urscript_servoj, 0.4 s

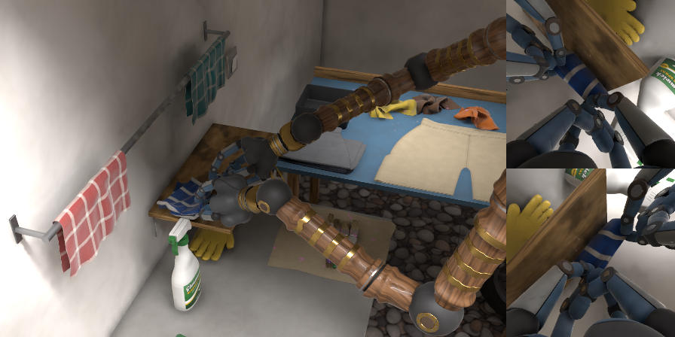R joints 49 53 -101 101 9 -42 66, 818 -56 1168, 77 35 -53, 57 -1 82, 0, tips 0 -3 173, -25 0 111, 4 17 179, 18 0 144. L joints 23 13 -39 102 16 -53 6, 813 49 1173, 77 -36 -53, -57 -1 -82, 0, tips 0 2 173, -27 0 110, -5 -15 183, 12 0 139. Torso joints 665. Base. Camera 279 1205 2206, 27 -76 -59, -95 -32 -1
servoj([0.8577, 0.9167, -1.7707, 1.7560, 0.1564, -0.7283, 1.1545]) # right
rq_move(255) # right
set_thumb([0.000, -0.003, 0.173]) # right
set_index([-0.025, 0.000, 0.111]) # right
set_middle([0.004, 0.017, 0.179]) # right
set_ring([0.018, 0.000, 0.144]) # right
servoj([0.4100, 0.2192, -0.6800, 1.7752, 0.2797, -0.9325, 0.1032]) # left
rq_move(255) # left
set_thumb([0.000, 0.002, 0.173]) # left
set_index([-0.027, 0.000, 0.110]) # left
set_middle([-0.005, -0.015, 0.183]) # left
set_ring([0.012, 0.000, 0.139]) # left
set_torso([0.665])
set_base([0.000, 0.000, 0.0000])

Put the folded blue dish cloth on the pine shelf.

servoj([0.8626, 0.9435, -1.7989, 1.7771, 0.2487, -0.7659, 1.1550]) # right
set_thumb([0.000, -0.001, 0.172]) # right
set_index([-0.026, 0.000, 0.114]) # right
set_middle([0.003, 0.015, 0.177]) # right
set_ring([0.026, 0.000, 0.134]) # right
servoj([0.4138, 0.2004, -0.6791, 1.7979, 0.2847, -1.0199, 0.1247]) # left
set_index([-0.026, 0.000, 0.114]) # left
set_middle([-0.005, -0.012, 0.181]) # left
set_ring([0.018, 0.000, 0.129]) # left
set_base([0.000, 0.000, 0.0004])
